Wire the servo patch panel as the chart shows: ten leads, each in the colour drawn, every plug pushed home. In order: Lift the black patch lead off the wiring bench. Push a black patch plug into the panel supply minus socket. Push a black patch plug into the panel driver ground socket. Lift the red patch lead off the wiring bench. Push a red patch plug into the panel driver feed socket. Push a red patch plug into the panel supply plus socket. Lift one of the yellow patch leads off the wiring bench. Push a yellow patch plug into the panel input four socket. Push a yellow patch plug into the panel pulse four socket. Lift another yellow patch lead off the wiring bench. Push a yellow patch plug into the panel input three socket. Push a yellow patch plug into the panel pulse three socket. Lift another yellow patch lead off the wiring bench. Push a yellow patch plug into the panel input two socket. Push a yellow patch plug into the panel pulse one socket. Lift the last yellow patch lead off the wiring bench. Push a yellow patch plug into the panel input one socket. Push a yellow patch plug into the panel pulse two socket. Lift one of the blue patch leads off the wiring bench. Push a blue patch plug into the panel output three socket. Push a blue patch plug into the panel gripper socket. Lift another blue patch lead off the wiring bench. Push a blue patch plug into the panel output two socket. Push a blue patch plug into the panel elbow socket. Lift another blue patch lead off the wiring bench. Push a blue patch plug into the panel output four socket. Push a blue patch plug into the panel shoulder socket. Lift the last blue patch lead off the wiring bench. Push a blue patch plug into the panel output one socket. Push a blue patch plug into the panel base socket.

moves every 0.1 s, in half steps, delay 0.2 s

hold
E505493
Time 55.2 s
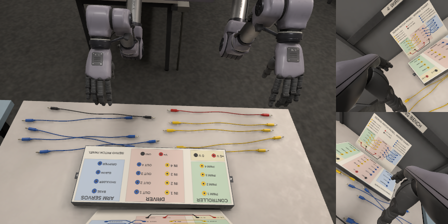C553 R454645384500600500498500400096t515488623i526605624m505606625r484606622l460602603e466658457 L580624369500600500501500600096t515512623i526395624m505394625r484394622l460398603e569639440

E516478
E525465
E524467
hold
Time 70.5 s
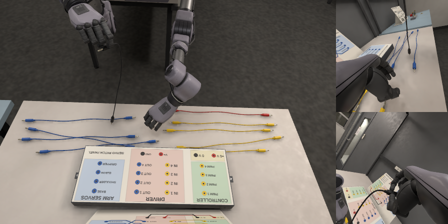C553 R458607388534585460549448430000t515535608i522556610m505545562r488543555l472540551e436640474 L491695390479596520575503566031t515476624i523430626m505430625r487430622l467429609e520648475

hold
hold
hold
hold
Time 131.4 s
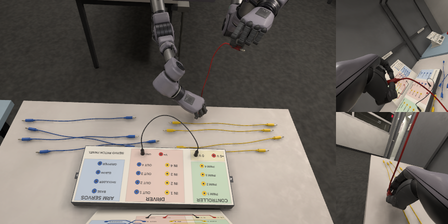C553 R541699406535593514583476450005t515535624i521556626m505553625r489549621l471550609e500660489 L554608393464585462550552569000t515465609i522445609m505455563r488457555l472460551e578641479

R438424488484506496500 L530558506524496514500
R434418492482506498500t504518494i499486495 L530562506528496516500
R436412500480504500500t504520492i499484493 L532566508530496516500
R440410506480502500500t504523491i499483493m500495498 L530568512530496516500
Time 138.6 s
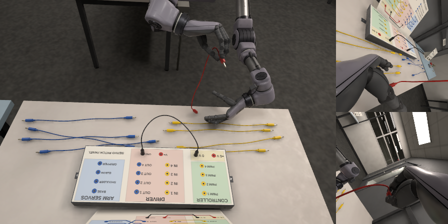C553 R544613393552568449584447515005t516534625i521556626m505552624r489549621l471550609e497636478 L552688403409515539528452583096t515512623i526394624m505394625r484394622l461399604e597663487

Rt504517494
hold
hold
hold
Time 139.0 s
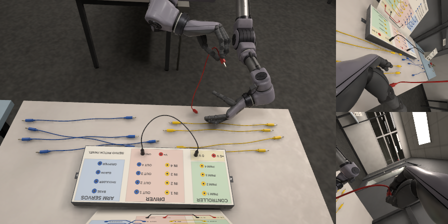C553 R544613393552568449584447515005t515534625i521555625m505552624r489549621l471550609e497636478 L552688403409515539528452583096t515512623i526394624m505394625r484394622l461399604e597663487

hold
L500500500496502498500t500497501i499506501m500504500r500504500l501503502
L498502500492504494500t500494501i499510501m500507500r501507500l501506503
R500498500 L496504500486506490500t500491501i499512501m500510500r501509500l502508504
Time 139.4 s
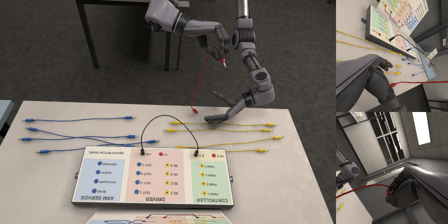C553 R544613393552568449584447515004t515534624i521556626m505552624r489549621l471550609e497636478 L552688403409516539528453584096t515512623i526395624m505394625r484394622l461399604e597663487

L494506500480510488500t500490500i499510500m500510500r501510500l502508504
R500498500t503517494m500499500 L492508500476514484500t500490500i499510500m500511500r501510500l502509503
R500498500 L492506500474514482500t500489500i499510500m500511500r501511500l502510502
R500496500 L494506500472514482500t500489500i499511500m500511500r501511500l502509500
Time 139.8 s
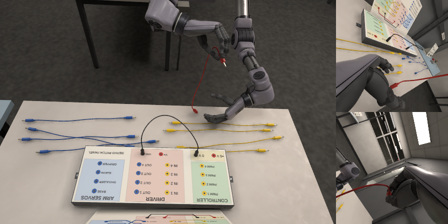C553 R544613393552568449584447515004t515534624i521556626m505552624r489549621l471550609e497635478 L551690404414528542530461587078t515501624i524409626m505406625r485406622l463409609e596663487

L494508500474516482500t500489500i499511500m500511500r501511500l501506499
R500498500 L496506498474516482500t500489500i499511500m500511500r501511500l501504498
L496504496474516482500t500490500i500505500m500511500r501510500l501504499
R500498500 L496504498474518482500t500491500i500505500m500505500r500505500
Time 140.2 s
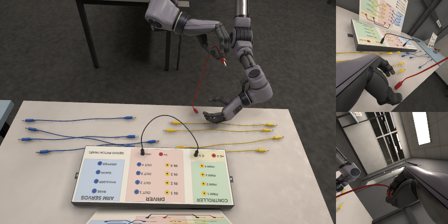C553 R544612393552568449584447515004t515535624i521556626m505553625r489549621l471550609e497635478 L550692404422545544535473590054t515489624i523421626m505418625r486418622l465422610e593661486

R500498500 L496506498474518482500t500497500m500505500r500505499l501505500
L498504498474518482500t500497500
R500498500 L500502496476518482500i500503500m500502500
R500496500 L500502496476518482500t500492498i500505499m500502499r500501500
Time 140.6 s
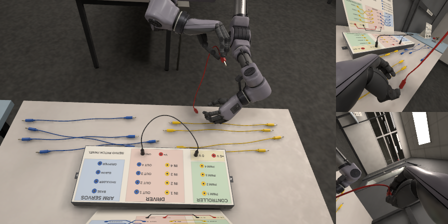C553 R544611393552568449584447515004t515535624i521556626m505553625r489549621l471550609e497635478 L550694403437566541545488588035t515479624i523429626m505428625r487428622l467427609e590659485

L500502496476520482500t499500500i500500499m500501500
R500498500 L500502496476520480500t500501500i500498500m500500501
R500498500 L502500494476520480500m500499501
L502500494478520482500
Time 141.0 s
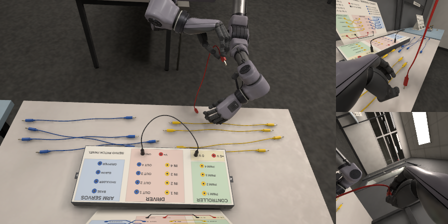C553 R544611393552568449584447515004t515535624i521556626m505553625r489549621l471550609e497634478 L551695402453581536557497582029t515475624i522432625m505431625r487430621l467429609e587658484

R500498500 L504500494478520482500
R500496500 L504498494480518482500
L502496494482518484500
L500496494486514490500
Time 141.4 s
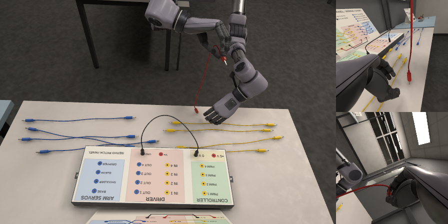C553 R544611393552568449584447515004t515535624i521556626m505553625r489549621l471550609e497634478 L552695400470592526569502573032t515477624i523430625m505430626r487430621l467429609e584656484

L502498496492508494500
hold
hold
hold
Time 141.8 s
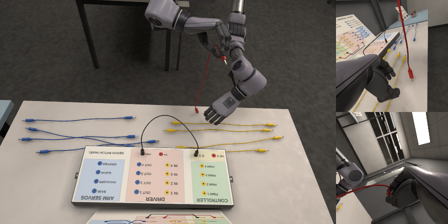C553 R544610393552568449584447515004t515535624i521556626m505553625r489549621l471550609e496634478 L553695399478596520575503566032t515477624i523430625m505430626r487430621l467429609e582655484

R500498500 L496504500500502500500
L490510502
R500496500 L480514506502506500500
R500496500 L472518510504508502500
L464510510502508502500
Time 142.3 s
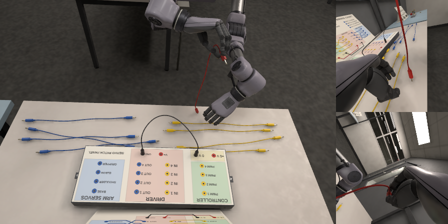C553 R544610393552568449584447515004t515535624i521556626m505553625r489549621l471550609e497634478 L552696399479596520575503566032t515477624i523430625m505430626r487430621l467429609e582654483

L460506512500508502500
L466506520
L476508526
L486506524
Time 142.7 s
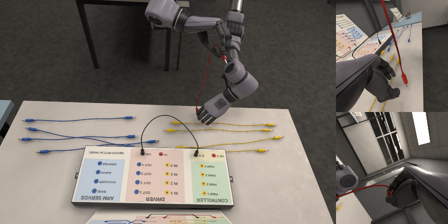C553 R544610393552568449584447515004t515535624i521556626m505553625r489549621l471550609e497633478 L544698402479595523579503561032t515477624i523430625m505430626r487430621l467429609e578653483

L494502516
Rt503516495i499485494m500500501
hold
L500500500
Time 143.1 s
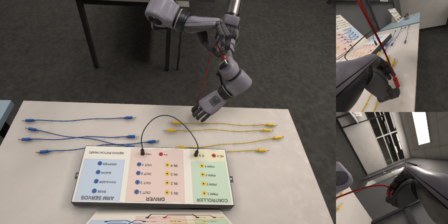C553 R544610393552568449584447515004t515535624i521556626m505553625r489549621l471550609e496633478 L541700406479595523579503561032t515477624i523430625m505430626r487430621l467429609e575660488

hold
hold
hold
hold
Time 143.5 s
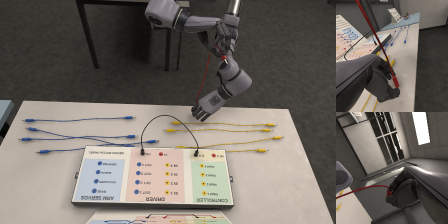C553 R544610393552568449584447515005t515534625i521555626m505553626r489549621l471550609e496633478 L541700407479595523580503561032t515477624i523430625m505430626r487430621l467429609e575660488

hold
Rm500499499
L496500500m500501499r500502500l500502500
L490500502t500495499i500503499m500503499
L490500502t500499500i500502500m500502500r500501500
L494500502t500496500i500504500m500504500r500503500l501504500
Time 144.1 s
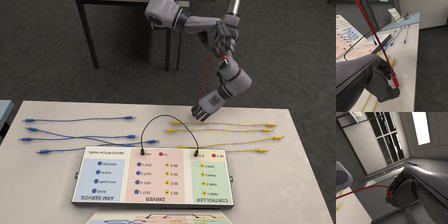C553 R544610393552568449584447515005t515534625i521555626m505553625r489549621l471550609e496633478 L540700407479595523580503561032t515477624i523430625m505430626r487430621l467429609e575660488

Li500503500m500505500r500504500l501505500
Li500504500m500505500r500504500l501505500
Lt500497500i500504500m500505500r500504500l501505500
Lt500497500i500504500m500505500r500504500l501505500
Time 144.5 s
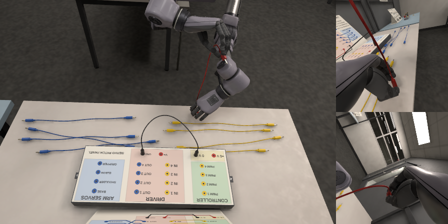C553 R544610393552568449584447515005t515534625i521555626m505553625r489549621l471550609e496633478 L539700407479595523580503560024t515473624i522434625m505434625r487434621l468433609e574660488

Lt500497500i500504500m500505500r500504500l501505500
Lt500497500i500504500m500505500r500504500l501505500
Lt500497500i500504500m500505500r500504500l501506500
Lt500496500i500505500m500505500r500504500l501506500
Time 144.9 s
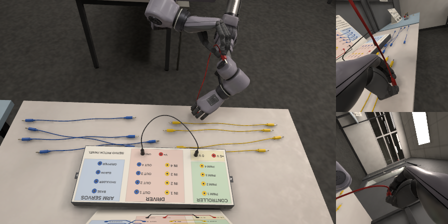C553 R544610393552568449584447515005t515534625i521555626m505553625r489549621l471550609e496633478 L539700407479595523580503560016t515470624i522438625m505440625r488438621l469439609e574660488

Li500505500m500505500r500504500l501505500
Lt499500500i500502500m500501500r500505500
Lt500490497i500504498m500502498r501506500
Lt502480493i499508496m500504497
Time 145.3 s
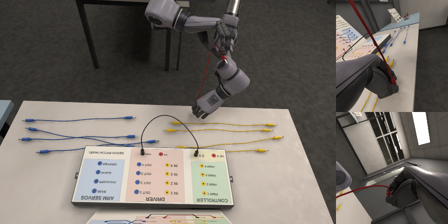C553 R544610393552568449584447515005t515534625i521555626m505553625r489549621l471550609e496633478 L539699407479595523580503560009t515468624i521443626m505446626r488443621l471446610e574660488

Lt503474490i499511495m500507496
hold
R498504500502502502500 L500494500i499512495m500509496r500501500l500501500
R494510498506504502500 L498486500502500500500t502485495i499509497m500508497
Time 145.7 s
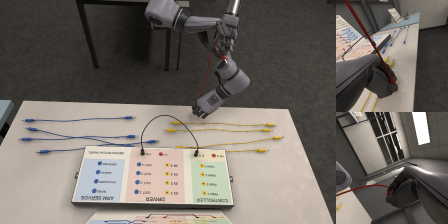C553 R544610393552568449584447515005t515534625i521555626m505553625r489549621l471550609e496633478 L539700407479595523580503560005t515465624i521444625m505445625r489449621l471448610e574660488

R486522496512508504500 L498472502t502486495
R476538494520512506500 L498454502502498500500
R470548496524516506500 L502440498500500500500i499508497
R466554496528520508500 L504430490494500500500
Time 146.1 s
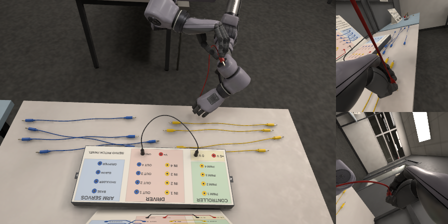C553 R542612393549571450585448509005t515534625i521555626m505553625r489549621l471550609e496634478 L539696407479595524580502561005t515465624i521444625m505445626r489450621l471449610e574659488

R464554496528522508500 L510426484488500500500
R462556498530522508500 L516424480484500502500
R462554500528524508500 L524424478482498502500
R462552500528526506500t504518494 L532424478480498500500
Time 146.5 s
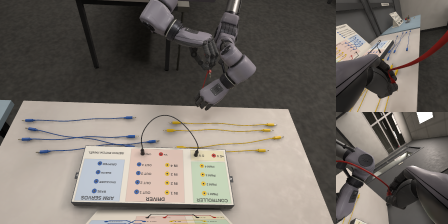C553 R535622392540581458587452490005t515534625i521555626m505553625r489549621l471550609e496639479 L539684406479595521579504561005t515465624i521444625m505445626r489450621l471449610e574656486

R464550502528524506500 L538424478480498498500
R462548504526524506500t504516495 L540424478480496498500
R464544504524524506500 L544424480480496500500
R466540506522524506500 L546428482480496500500
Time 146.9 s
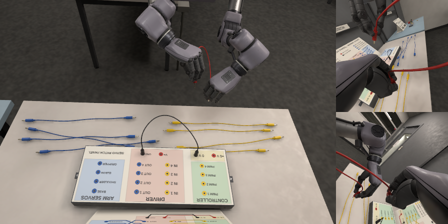C553 R525636393529592473584462461005t515534625i521555626m505553625r489549621l471550609e494644480 L546665400478597505578515560005t515465624i521444625m505445626r489450621l471449610e577653484

R472534506518520504500t502511496i499490496m500501500 L542440486482496498500
R482522504512514502500t502512496i499489496 L528460492488498498500
R490512502508508502500t502511497i499490496m500499499 L514480496494500500500
Rm500498499 L506492498
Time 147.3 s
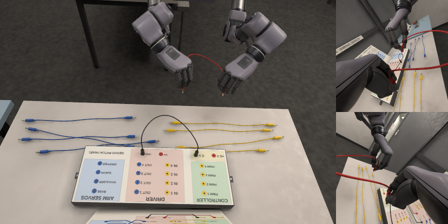C553 R518645395522596484577473442005t515534625i521555626m505553625r489549621l471550609e494648482 L556649395479597489576523560005t515465624i521444625m505445626r489450621l471449610e582649481

hold
hold
Rt503515495i499489496
Rt503518494i499487495m500498499 B503499500
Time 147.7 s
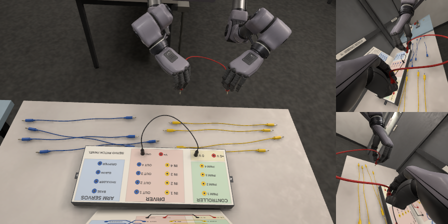C553 R516647395521597487575475438005t515533625i521555625m505552624r489549621l471550609e494648482 L558646394479597487576525559005t515465624i521444625m505445626r489450621l471449610e583649481

B513496500
Rt503518494i499486494m500497499r500499500l500499500 B526491500
B539487500
Lt503485495m500509496 B548485500
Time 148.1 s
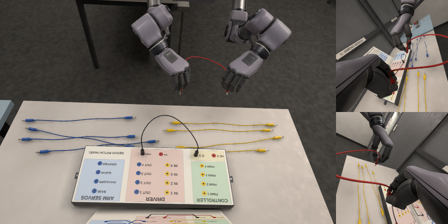C553 R516647394521597487575476438005t515534625i521555626m505552624r489549621l471550609e493648480 L558647393479597487576525560005t515465624i521444625m505445626r489450621l471449610e582649478

B555483500
B557482500
B555482500
B551484499
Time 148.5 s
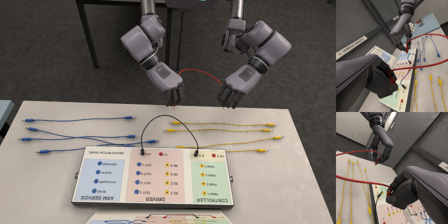C553 R509647373521597487575475438004t515534625i521555625m505552625r489548621l471550609e486648460 L551647373479597487576525560005t516465624i521444625m505446626r489450621l471449610e576649459

B543486500
B531490500
B517495500
hold
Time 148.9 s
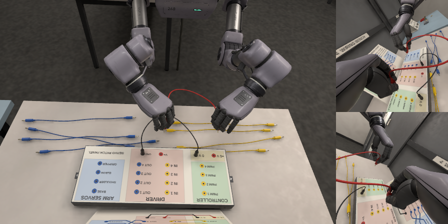C553 R501646350521597487575475438004t515534625i521555625m505552625r489548621l471550609e479648438 L543646349479597487576525559005t516465624i521444625m505446626r489450621l471449610e568649436

hold
hold
hold
hold
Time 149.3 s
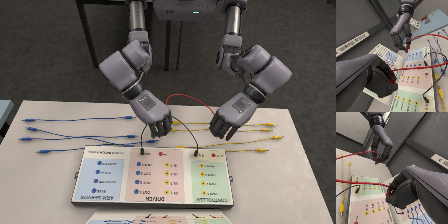C553 R500647346521597487575476438004t515534625i521555625m505552625r489548621l471550609e477648433 L542647346479597487577525559005t516465624i521444625m505446626r489450621l471449610e567649432

Rt505518494i499486494
Lt501484495m500507496
hold
hold
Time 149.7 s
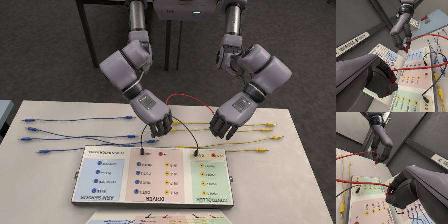C553 R500647346521597487575475438004t515534625i521555625m505552625r489548621l471550609e477648433 L541647346479597487576525559005t516465624i521444625m505446626r489450621l471449610e567649432

hold
R500498498504500500500 L504502500502500502500
R502498494510500498500 L508504498506500504500
R502498488518502496500 L516508494510498510500
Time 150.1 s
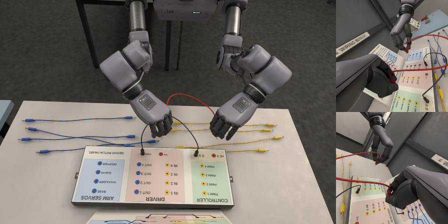C553 R500647346521597487575475438004t516534625i521555625m505551624r489548621l471550609e477648433 L541647346479597487576525559005t516465624i521444625m505446625r489450621l471449610e567649432

R502498486526504496500 L524510494514498514500t501483494m500508496
R500504490530504496500 L530514496516498516500t501482493
R498510496532504496500t503520493i499485494 L532516496516496516500i499509497
R494518502534506496500t502518494m500499499 L530518496514496516500t501481493
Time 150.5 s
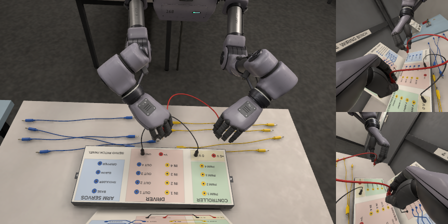C553 R500647345523597500573482434004t516534625i521555625m505551624r489548621l471550609e476640430 L544648345472596494574525562005t516465624i521444625m505446625r489450621l471449610e571648431

R496522508532506496500t503521493i499484493m500498499 L524518494510496514500
R496528508526504496500t503518494i499485494m500498499 L516538494504496510500
R496538506516502498500 L504562498t502480492i499510496m500509495
R496564506508502500500 L500582506
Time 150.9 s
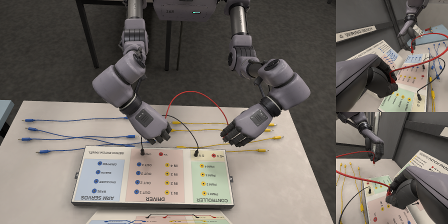C553 R500650346527593523570497429004t515534625i521555626m505552624r489548621l471550609e474628428 L550652344462592503569527567005t515465624i521444625m505446625r489450621l471449610e579647430

R498586506 L500588512500500500500t502479492
R500600508 L502588518502500500500
R502598510 L500578520
R500584512 L500562518
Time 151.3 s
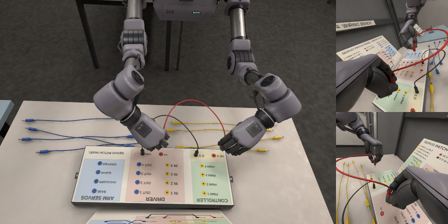C553 R499663348528591530570502428004t515534625i521555626m505552624r489548621l471550609e473632428 L551668345460592503569528567005t515465624i521444625m505446625r489450621l471449610e580656434

R500566512 L500550516
R500548508 L500538514
R500532506 L500524510
R500520504 L500514506
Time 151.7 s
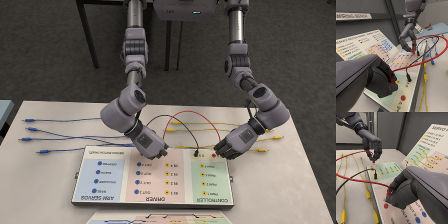C553 R499680350528591530570502428004t515534625i521555626m505552624r489548621l471550609e473644431 L551681349460592503569528567005t515465624i521444625m505446625r489450621l471449610e580665440

R500510502 L500508504
L500504502
hold
R500500500
